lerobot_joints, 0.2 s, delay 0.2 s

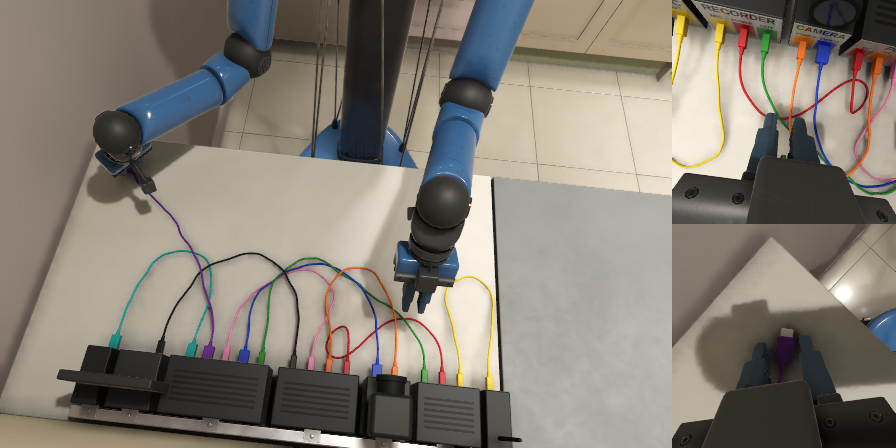R joints 32 11 97 -26 -107 86, 378 -515 27, -25 -34 -91, -81 58 0, 33. L joints -13 23 95 -6 -93 12, 637 106 116, 43 0 -90, 1 -100 0, 16. Torso joints 705. Base. Camera 849 -33 888, -41 -2 -91, -11 99 3
{"right_j1.pos": 32.3, "right_j2.pos": 10.5, "right_j3.pos": 96.9, "right_j4.pos": -26.2, "right_j5.pos": -107.2, "right_j6.pos": 85.6, "right_grip.pos": 35, "left_j1.pos": -13.4, "left_j2.pos": 23.1, "left_j3.pos": 95.1, "left_j4.pos": -5.8, "left_j5.pos": -93.1, "left_j6.pos": 12.3, "left_grip.pos": 17, "t1.pos": 705.3, "forward.pos": 0.0, "left.pos": 0.0, "turn_left.pos": 0.0}

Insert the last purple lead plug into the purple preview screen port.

{"right_j1.pos": 32.2, "right_j2.pos": 10.2, "right_j3.pos": 95.7, "right_j4.pos": -26.0, "right_j5.pos": -105.7, "right_j6.pos": 86.4, "right_grip.pos": 35, "left_j1.pos": -13.4, "left_j2.pos": 23.1, "left_j3.pos": 95.1, "left_j4.pos": -5.8, "left_j5.pos": -93.1, "left_j6.pos": 12.3, "left_grip.pos": 17, "t1.pos": 705.3, "forward.pos": 0.0, "left.pos": 0.0, "turn_left.pos": 0.0}
